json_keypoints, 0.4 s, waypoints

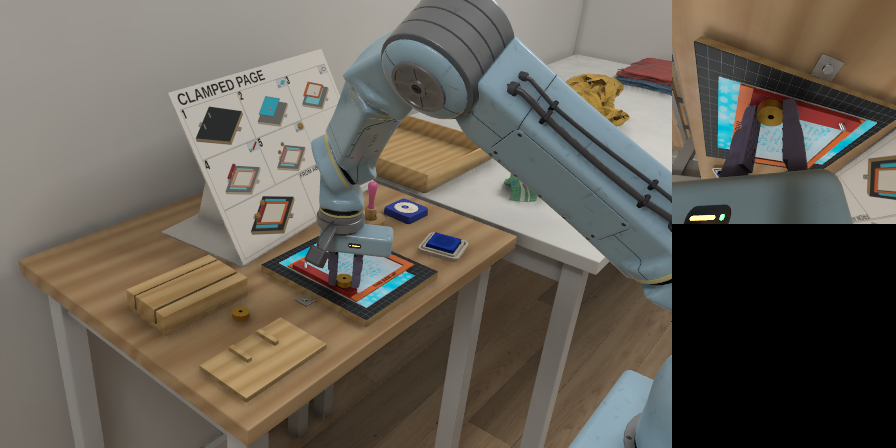R 585 4 841, 1 0 -100, 84 54 1, 23. Camera 44 682 1383, 56 -69 -46, -76 -65 5
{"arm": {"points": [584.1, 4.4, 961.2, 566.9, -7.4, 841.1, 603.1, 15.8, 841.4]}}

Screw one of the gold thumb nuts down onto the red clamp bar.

{"arm": {"points": [585.6, -5.7, 960.2, 576.8, -2.1, 840.2, 595.4, -9.5, 840.2]}}
